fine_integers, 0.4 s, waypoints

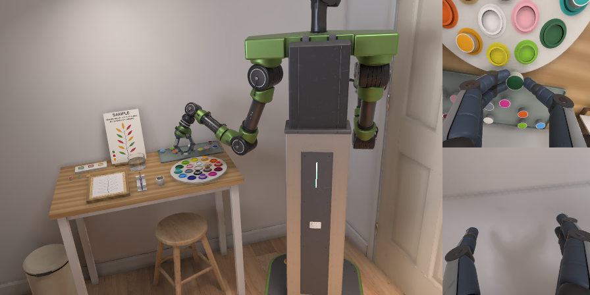R 618 -221 1156, 99 0 -13, 13 0 99, 126, tips 0 -75 146, 12 74 147, -12 74 147. L 262 689 862, 1 0 -100, -51 86 0, 22, tips 0 19 145, 12 -19 146, -12 -20 147. Base. Camera -1658 30 1746, 89 21 -40, 20 -98 -7
61822,-22091,115598,13033,12983,11464,12610,0,-7495,14554,1151,7369,14672,-1151,7369,14671,26163,68873,86217,-8352,30216,-49,2178,0,1942,14465,1152,-1857,14610,-1151,-2036,14650,0,0,0

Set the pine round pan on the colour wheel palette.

61815,-22089,115600,13041,12977,11468,12610,0,-7483,14560,1152,7360,14675,-1151,7360,14675,17351,70105,85691,-8378,30258,-17,654,0,1211,14247,1152,-1339,14473,-1152,-1225,14430,22,-12,-2
